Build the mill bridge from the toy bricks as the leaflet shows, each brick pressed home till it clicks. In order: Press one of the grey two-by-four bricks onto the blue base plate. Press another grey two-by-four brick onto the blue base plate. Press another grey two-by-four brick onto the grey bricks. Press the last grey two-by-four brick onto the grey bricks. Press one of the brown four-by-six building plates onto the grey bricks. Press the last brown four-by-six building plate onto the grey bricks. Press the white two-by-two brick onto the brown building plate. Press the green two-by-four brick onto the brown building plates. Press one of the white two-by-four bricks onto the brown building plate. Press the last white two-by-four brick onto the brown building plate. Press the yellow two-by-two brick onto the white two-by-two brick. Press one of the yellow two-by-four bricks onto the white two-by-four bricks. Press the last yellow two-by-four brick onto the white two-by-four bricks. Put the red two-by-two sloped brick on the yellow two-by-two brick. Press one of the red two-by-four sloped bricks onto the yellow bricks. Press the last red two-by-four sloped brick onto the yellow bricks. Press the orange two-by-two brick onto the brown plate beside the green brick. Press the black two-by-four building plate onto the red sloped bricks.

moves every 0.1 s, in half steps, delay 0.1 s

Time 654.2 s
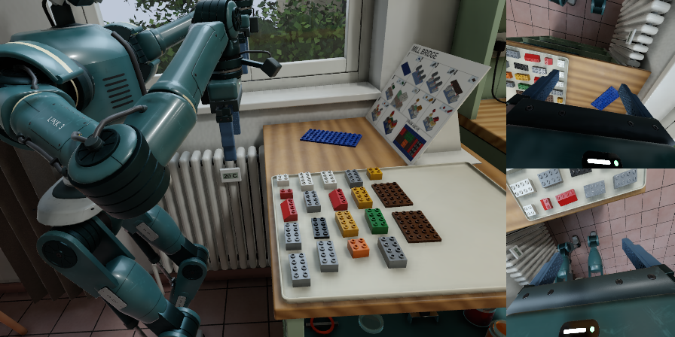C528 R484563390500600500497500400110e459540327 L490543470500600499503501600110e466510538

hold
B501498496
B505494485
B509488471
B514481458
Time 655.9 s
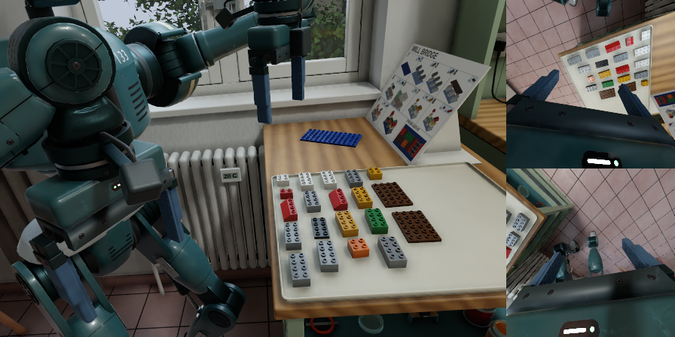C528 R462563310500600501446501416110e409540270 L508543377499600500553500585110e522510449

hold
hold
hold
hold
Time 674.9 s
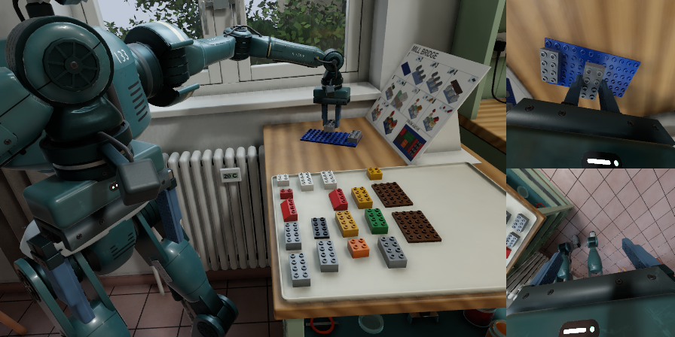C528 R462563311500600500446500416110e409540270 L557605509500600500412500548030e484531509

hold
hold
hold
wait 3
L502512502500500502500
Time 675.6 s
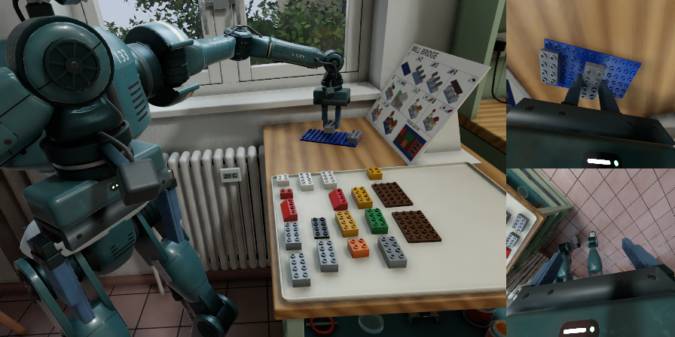C528 R462563311500600500446500416110e409540270 L557606509500600500412500548030e484531509

L502524502
L500526502
L500522502
L500516500
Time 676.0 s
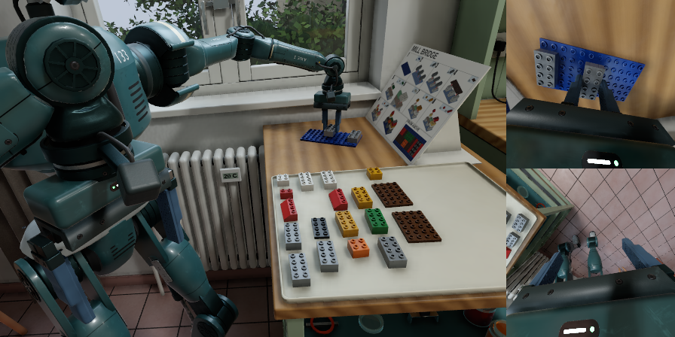C528 R462563311500600500446500416110e409540270 L558610509499600500412500548030e486531508

L500514498
L500522500
L500534500
L500538500498500502500
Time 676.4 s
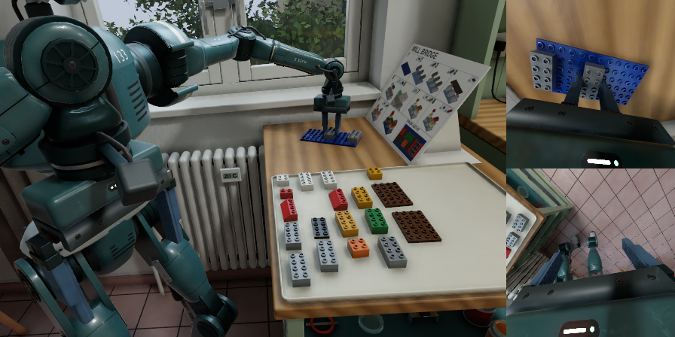C528 R462563311500600500446500416110e409540270 L558612509500600500412500548030e487531507

L500538500
L500538500500500502500
L500536500504500501500
L500526500502502500500
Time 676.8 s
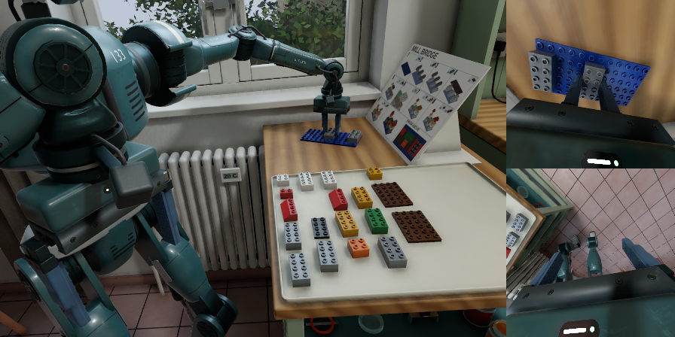C528 R461563310500600501446501416110e409540270 L558613509500600500412501548030e488532507

L500516500498502502500
L500514500
hold
hold
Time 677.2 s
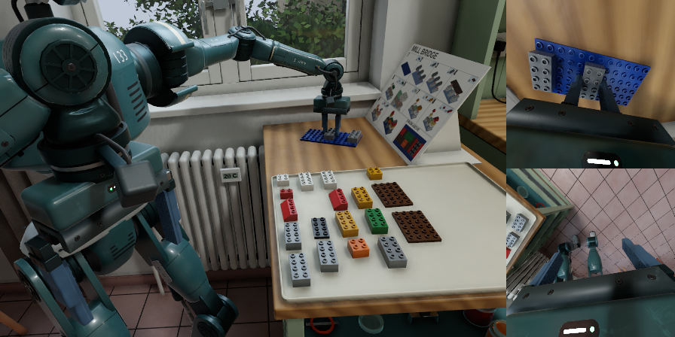C528 R462563311500600500446500416110e409540270 L558613509501600501412500548030e487532507

L500506500
L500502500498500502510
L500500500498500502509
hold
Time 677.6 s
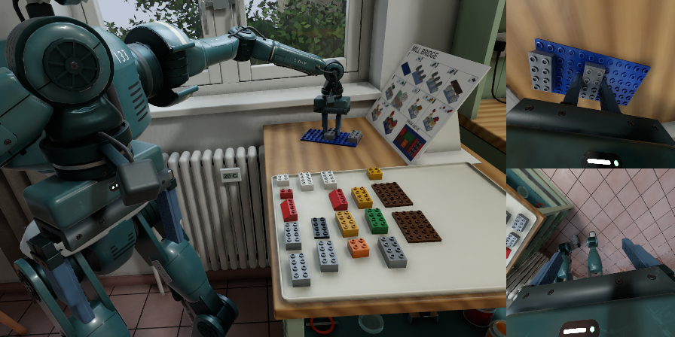C528 R462563311500600500446500416110e409540270 L558613509500600500412500548037e487531507

hold
L500498500
L500484500
L499468496
L493454483e480502509
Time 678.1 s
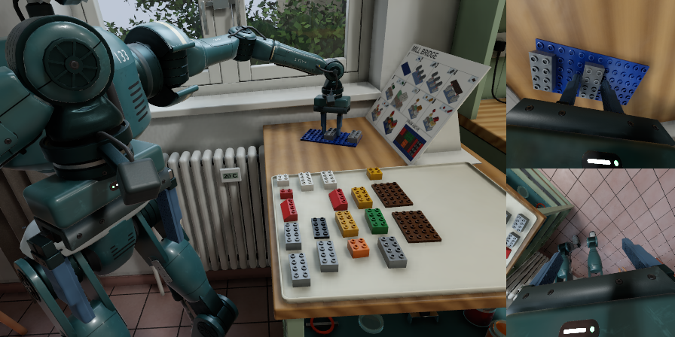C528 R462563311500600500446500416110e409540270 L558611509500600500412500548039e487531508

L486448461500500502497e474504512
L476458435500496502500e474502512
L470474414500492500500e478502511
L465486403500490500500e485500508
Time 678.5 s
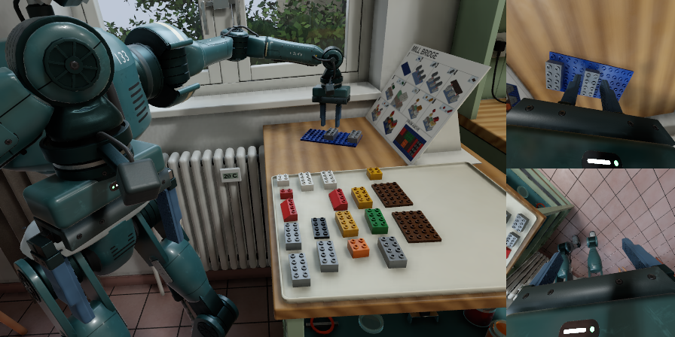C528 R462563311500600500446500416110e409540270 L555601501499600500412500547036e482532510

L464492401500490500500e491502503
L464496401500488502500
L466498401500488502500
L466498399500488500500
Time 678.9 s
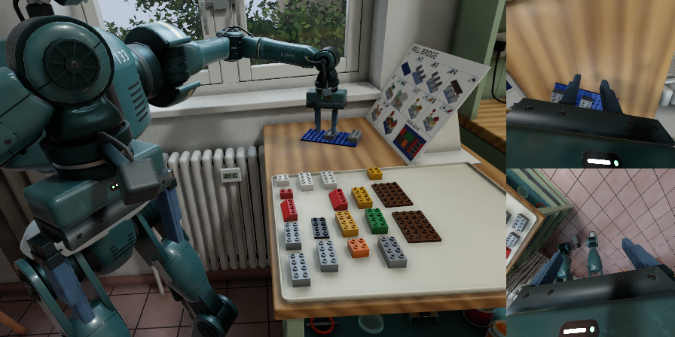C528 R462563311500600500446500416110e409540270 L547599480500600500408500540036e479532511

L464496401498488500500
L464496401498488502500
L466498401500488502500
L466498401500488500500
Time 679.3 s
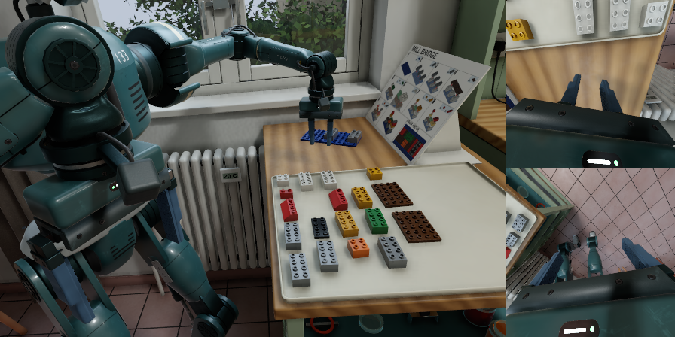C528 R462563311500600500446500416110e409540270 L538598457500600500405500531036e485531509

L466496401500488500500
L464496401500488500500
L464498401498488500500
Re500502500 L465496403498488500500e560494445
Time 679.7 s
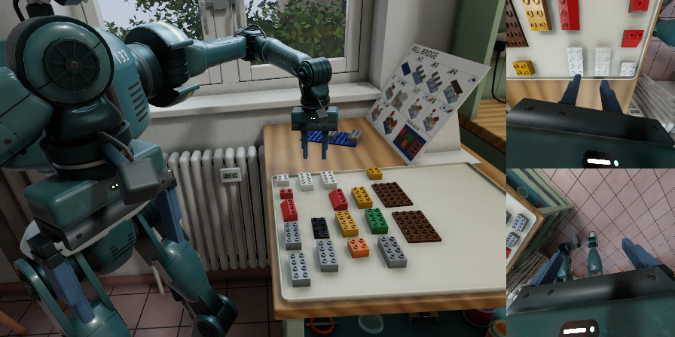C528 R462563311500600500446500416110e409540270 L530597435500600501403500523036e496531501

L466496401500488500500e564492431
L466496401500488500500e563494425
L464498401500488500500e560498419
L466498401498488500500e553498411
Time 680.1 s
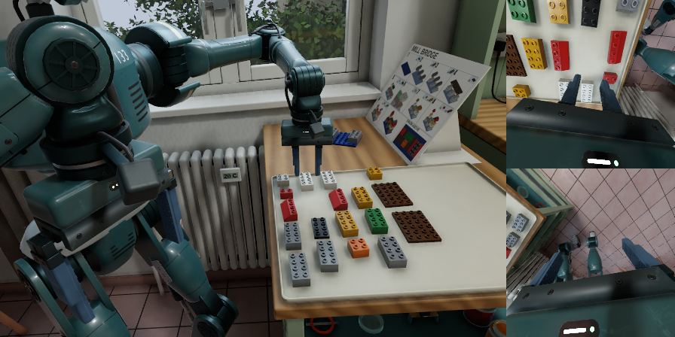C528 R462563311500600500446500416110e409540270 L522597413500600501401500514036e510530487

L466498401498488500500e550500407
L465502403500490500500e542500402
L467510407500492500500e534502402
L475522427
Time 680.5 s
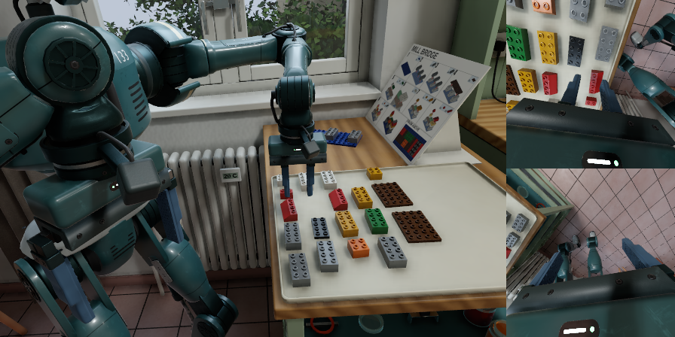C528 R462563311500600500446500416110e409540270 L514597392500600501400500505036e521530465

L484530451
L491526478
L497518495
L500510500
